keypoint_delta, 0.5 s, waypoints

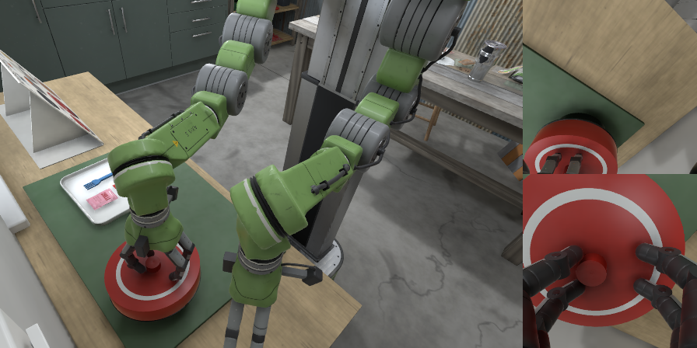R -137 570 337, 0 100 0, 98 0 -18, 45, tips 18 -31 146, 18 31 146, -18 31 147, -18 -33 146. L 38 520 239, 0 100 0, -15 0 -99, 126, tips 18 101 127, 18 -102 129, -18 -103 129, -18 102 129. Base. Camera 691, 7 68 73, 99 -11 0

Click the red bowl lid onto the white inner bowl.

R499477503504501499495500500t500500500i500499500m500500500r500502500 L500500500500500500500500500i500500500m500500500r500500500 B500500500
